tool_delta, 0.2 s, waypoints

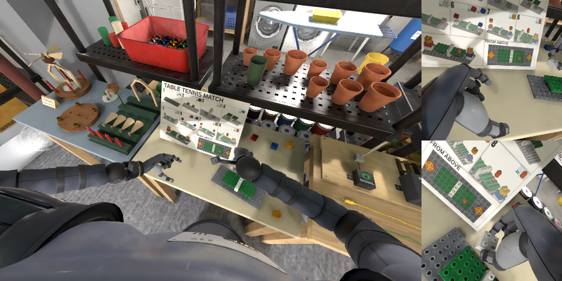R 109 615 294, -4 100 0, 19 0 98, 14, tips 15 26 124, 15 66 125, 6 45 63, -10 42 56, -22 42 51. L -156 619 268, 72 66 -19, -25 0 -97, 52, tips 15 -1 124, 15 -93 125, 6 -44 74, -10 -40 66, -22 -39 59. Camera 1455, 0 83 56, 100 0 0

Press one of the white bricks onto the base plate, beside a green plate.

R534487499499500518486t504533487i506468486m500499500r500500500l501500500 L500500500t501500500i500500500m500500500r500500500l500500500
